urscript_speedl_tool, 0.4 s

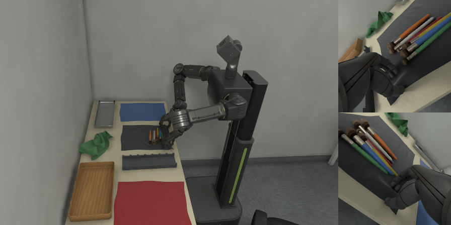R 51 1057 1516, -1 100 0, -99 -1 -14, 27, tips 12 18 105, 18 59 106, 3 57 105, -11 56 103, -23 62 92. L 71 1057 1311, 0 100 0, 99 0 14, 28, tips 12 -18 105, 17 -59 106, 3 -58 105, -10 -58 102, -23 -61 92. Base. Camera 1069, 4 52 85, 100 -7 0

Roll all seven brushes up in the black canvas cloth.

speedl(in_tool([-0.001, 0.001, 0.002, 0.00, 0.00, 0.00]), a=5) # right
rq_move(222) # right
set_thumb([0.000, 0.015, -0.002]) # right
set_index([0.000, -0.020, -0.002]) # right
set_middle([0.000, -0.016, 0.000]) # right
set_ring([0.000, -0.019, 0.000]) # right
set_little([0.000, -0.018, 0.000]) # right
speedl(in_tool([0.000, 0.000, 0.000, 0.00, 0.00, 0.00]), a=5) # left
rq_move(213) # left
set_thumb([0.000, -0.012, 0.001]) # left
set_index([0.000, 0.016, 0.001]) # left
set_middle([0.000, 0.017, 0.000]) # left
set_ring([0.000, 0.016, 0.000]) # left
set_little([0.000, 0.017, 0.000]) # left
set_base([0.000, 0.000, 0.000])
